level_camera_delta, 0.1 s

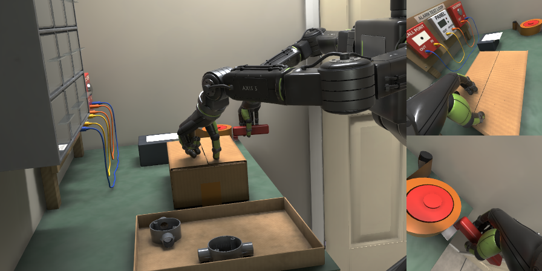R 128 431 1691, 3 99 -10, -23 10 97, 22, tips 18 27 124, 21 66 126, 3 62 125, -13 58 122, -27 60 109. L -22 329 1125, 13 97 19, 79 1 -61, 47, tips 15 -16 125, 23 -78 125, 6 -79 125, -10 -40 66, -22 -39 60. Base. Camera 450, -2 24 97, 100 8 0

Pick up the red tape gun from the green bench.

R500500500500500500524t498489499i500513498m500513500r500514500l500513501 L503507500500500499503t499500500i500500500m500496501r500500500l500500500 B500500500
